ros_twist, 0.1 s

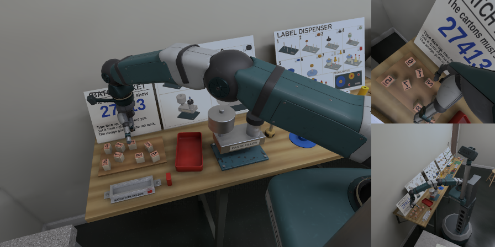R 356 596 66, -57 -19 -80, 76 24 -61, 52, tips 16 -12 123, 23 70 100, 6 40 64. Camera -148 335 576, 75 10 -66, 6 -100 -7

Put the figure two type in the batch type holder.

twist: {linear: {x: -0.002, y: -0.003, z: -0.046}, angular: {x: 0.04, y: -0.02, z: 0.04}}
gripper: {position: 0.052}
thumb: {thumb_x: 0.000, thumb_y: 0.000, thumb_z: 0.000}
index: {index_x: 0.000, index_y: 0.000, index_z: 0.000}
middle: {middle_x: 0.000, middle_y: 0.000, middle_z: 0.000}
